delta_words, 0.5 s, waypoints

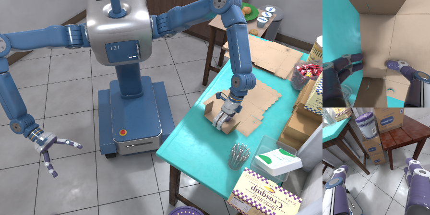R -416 941 470, 74 48 -47, -62 24 -75, 126, tips 0 -75 146, 12 74 147, -12 74 147. L 259 910 623, -19 96 -18, 72 26 64, 47, tips 0 29 129, 12 -35 135, -12 -35 135. Camera 1618, -1 78 62, 100 2 0

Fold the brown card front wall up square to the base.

R right 1 tipaway 0 L right 3 up 7 away 4 tipnear 11 tipleft 13 close 17t500499502i500506498m500507498
